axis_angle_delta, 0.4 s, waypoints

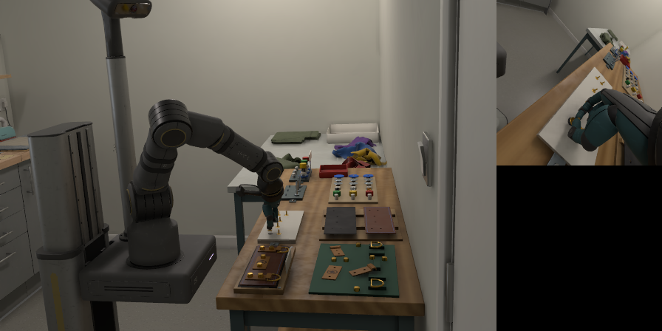R 338 175 24, 0 -12 -99, 0 99 -12, 0, tips 16 32 90, 16 45 91, 6 38 54. Base. Camera 585 -1309 546, -19 96 -22, 98 19 -6

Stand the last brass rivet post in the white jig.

position: 0.1 0.2 -1.1; thumb: 0.1 0.3 -0.1; index: 0.0 -0.3 -0.2; middle: 0.0 0.0 0.0
base: 0.0 0.0 0.0
